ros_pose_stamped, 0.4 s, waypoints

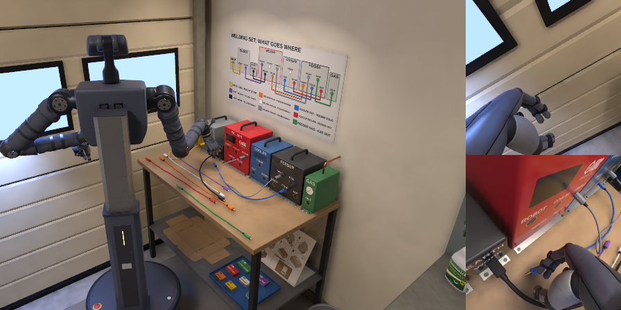R 438 -504 898, 32 12 -94, -63 -71 -31, 18, tips 15 32 123, 23 65 125, 6 64 125, -10 40 65, -22 39 59. L 289 201 986, 16 -11 -98, -86 -50 -9, 23, tips 15 -27 125, 24 -66 126, 7 -66 125, -10 -40 66, -22 -40 59. Base. Camera -1672 -212 1938, 88 -18 -44, -18 -98 3
right_pose: {position: {x: 0.4376, y: -0.5035, z: 0.8980}, orientation: {x: -0.916, y: 0.362, z: -0.127, w: 0.118}}
right_gripper: {position: 0.0177}
right_thumb: {thumb_x: 0.0154, thumb_y: 0.0321, thumb_z: 0.1234}
right_index: {index_x: 0.0233, index_y: 0.0651, index_z: 0.1250}
right_middle: {middle_x: 0.0061, middle_y: 0.0645, middle_z: 0.1245}
right_ring: {ring_x: -0.0103, ring_y: 0.0404, ring_z: 0.0652}
right_little: {little_x: -0.0216, little_y: 0.0394, little_z: 0.0591}
left_pose: {position: {x: 0.2893, y: 0.2006, z: 0.9858}, orientation: {x: 0.860, y: -0.501, z: 0.098, w: 0.007}}
left_gripper: {position: 0.0235}
left_thumb: {thumb_x: 0.0149, thumb_y: -0.0275, thumb_z: 0.1246}
left_index: {index_x: 0.0241, index_y: -0.0662, index_z: 0.1258}
left_middle: {middle_x: 0.0067, middle_y: -0.0657, middle_z: 0.1253}
left_ring: {ring_x: -0.0098, ring_y: -0.0403, ring_z: 0.0662}
left_little: {little_x: -0.0217, little_y: -0.0395, little_z: 0.0594}
base: {forward: 0.0000, left: 0.0000, turn_left: 0.000}

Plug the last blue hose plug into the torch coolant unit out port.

right_pose: {position: {x: 0.4101, y: -0.5161, z: 0.9003}, orientation: {x: -0.979, y: 0.162, z: -0.110, w: 0.063}}
right_gripper: {position: 0.0230}
right_thumb: {thumb_x: 0.0146, thumb_y: 0.0280, thumb_z: 0.1242}
right_index: {index_x: 0.0234, index_y: 0.0661, index_z: 0.1255}
right_middle: {middle_x: 0.0061, middle_y: 0.0661, middle_z: 0.1250}
right_ring: {ring_x: -0.0104, ring_y: 0.0407, ring_z: 0.0654}
right_little: {little_x: -0.0214, little_y: 0.0390, little_z: 0.0591}
left_pose: {position: {x: 0.2895, y: 0.2007, z: 0.9857}, orientation: {x: 0.860, y: -0.501, z: 0.098, w: 0.007}}
left_gripper: {position: 0.0240}
left_thumb: {thumb_x: 0.0151, thumb_y: -0.0275, thumb_z: 0.1245}
left_index: {index_x: 0.0241, index_y: -0.0663, index_z: 0.1258}
left_ring: {ring_x: -0.0098, ring_y: -0.0398, ring_z: 0.0660}
left_little: {little_x: -0.0216, little_y: -0.0395, little_z: 0.0595}
